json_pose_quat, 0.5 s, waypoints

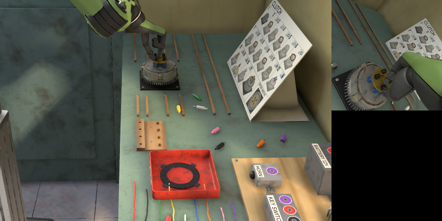R 350 -508 107, -19 -15 -97, 50 -86 3, 0, tips 10 36 124, 17 57 125, 7 45 63, -10 42 56. Base. Camera -1148 -604 814, 85 3 -53, 5 -100 3
{"arm": {"position": [0.350, -0.508, 0.107], "rotation": [0.046, 0.959, 0.256, -0.110], "gripper": 0.000, "thumb": [0.010, 0.036, 0.124], "index": [0.017, 0.057, 0.125], "middle": [0.007, 0.045, 0.063], "ring": [-0.010, 0.042, 0.056]}, "base": [0.000, 0.000, 0.000]}

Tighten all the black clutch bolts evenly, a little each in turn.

{"arm": {"position": [0.351, -0.516, 0.120], "rotation": [0.051, 0.965, 0.231, -0.114], "gripper": 0.004, "thumb": [0.011, 0.033, 0.123], "index": [0.016, 0.061, 0.125], "middle": [0.007, 0.043, 0.067], "ring": [-0.010, 0.041, 0.059]}, "base": [0.000, 0.000, -0.001]}
